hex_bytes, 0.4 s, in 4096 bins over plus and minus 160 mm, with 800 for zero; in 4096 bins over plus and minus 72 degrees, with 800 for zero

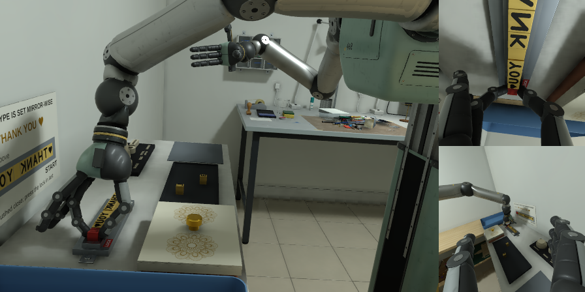R -10 28 1111, -44 7 -89, -88 12 45, 126, tips 0 -75 145, 23 74 147, 0 74 147, -23 74 147. L -193 315 543, -5 90 -43, 100 6 0, 13, tips 0 17 145, 23 -84 143, 0 -13 146, -23 -78 145. Base. Camera 1152, 2 27 96, 100 -7 0

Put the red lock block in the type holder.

800800800800800800000800800800800800800800800800800800800800800800800800800E1D80087C82780084782D800768831800800800800800800
